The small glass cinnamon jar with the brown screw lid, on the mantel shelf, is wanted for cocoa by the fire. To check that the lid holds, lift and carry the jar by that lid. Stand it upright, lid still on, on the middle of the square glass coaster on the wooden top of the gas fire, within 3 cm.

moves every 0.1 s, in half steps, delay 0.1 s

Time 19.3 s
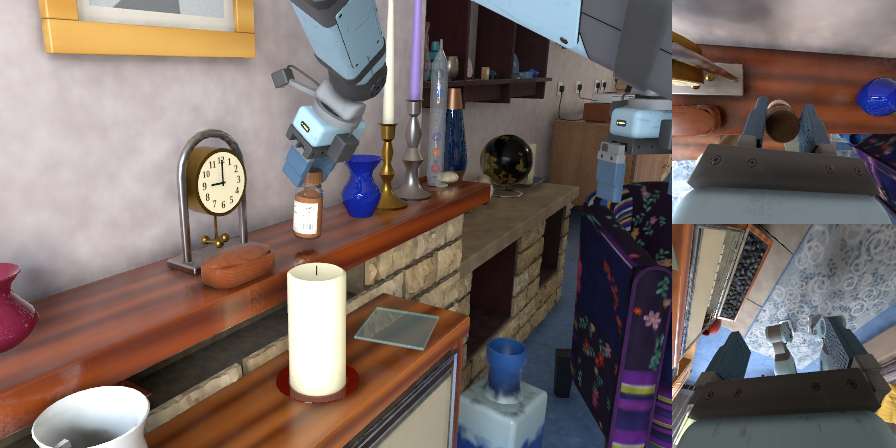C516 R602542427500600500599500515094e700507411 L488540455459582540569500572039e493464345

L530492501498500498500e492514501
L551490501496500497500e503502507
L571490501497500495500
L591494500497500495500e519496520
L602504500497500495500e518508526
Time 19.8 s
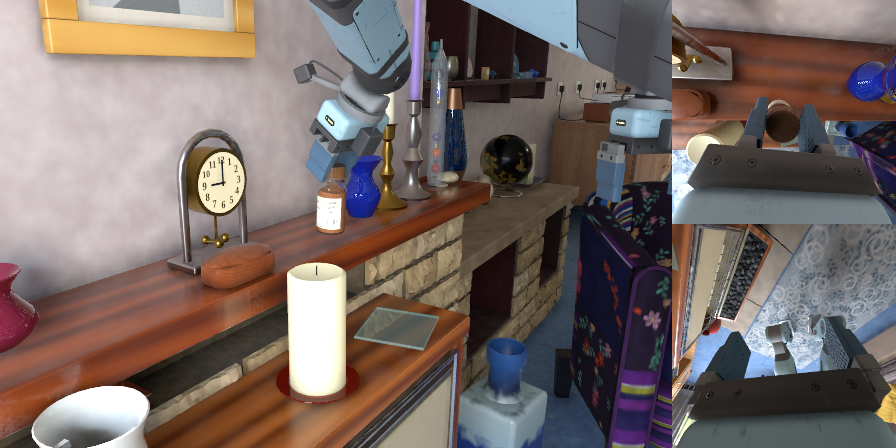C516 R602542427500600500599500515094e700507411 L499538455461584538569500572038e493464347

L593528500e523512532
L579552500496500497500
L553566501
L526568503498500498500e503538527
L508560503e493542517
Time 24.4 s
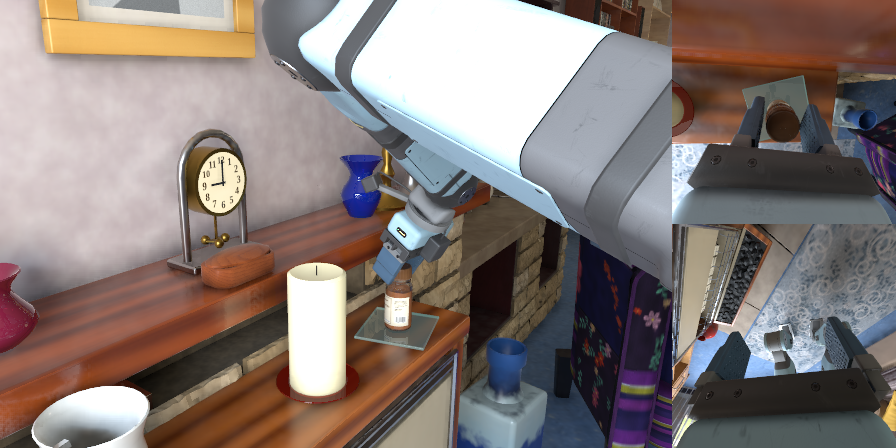C516 R602559427500600500599500515094e700524411 L523578456463586536569500572055e499493360

hold
L503494496500500500514
L508482491
L515464484500500500524
L522446478
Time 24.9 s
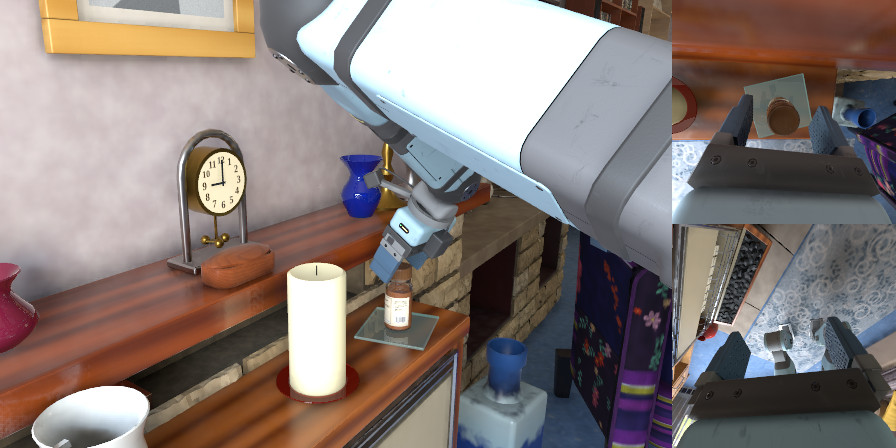C516 R602559427500600500599500515094e700524411 L524575454463586536569500572080e499492359

L529432473
L534424469
L530430471
L520450479
L512472490
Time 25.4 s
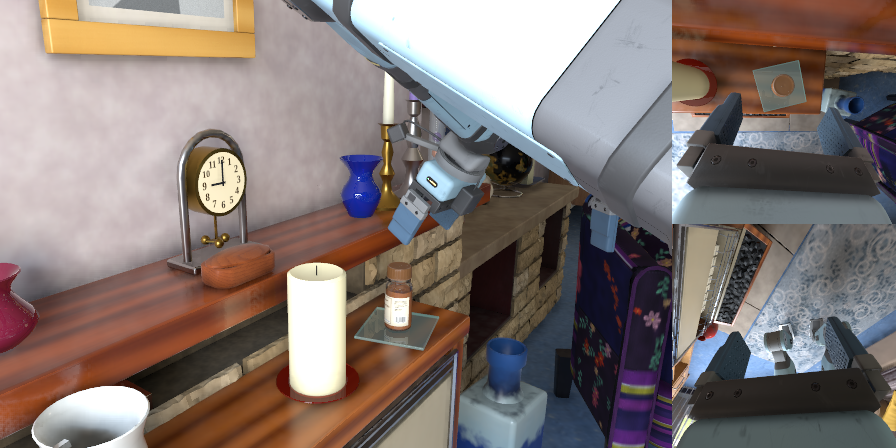C516 R602559427500600500599500515094e700524411 L532557447463586536569499572094e499481353

L505490497
L502498498
hold
hold
hold
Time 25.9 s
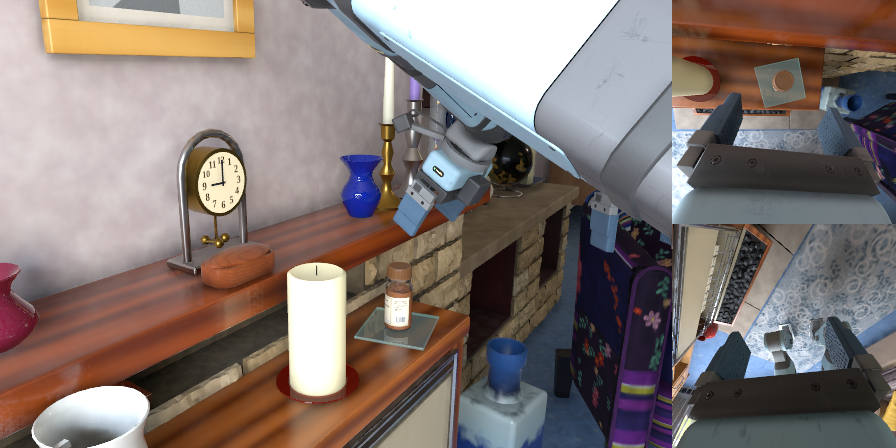C516 R602559427500600500599500515094e700524411 L533554446463586535569500572094e499479351

hold
hold
hold
hold
hold
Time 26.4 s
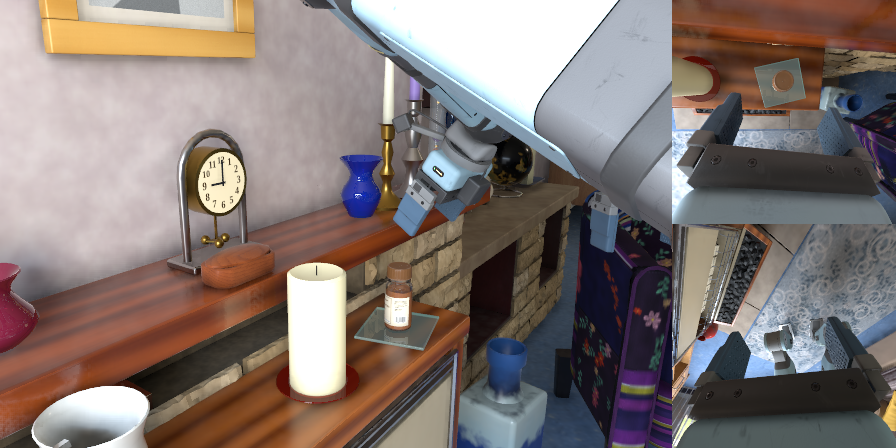C516 R602559427500600500599500515094e700524411 L533554446463586535569500572094e499479351

done
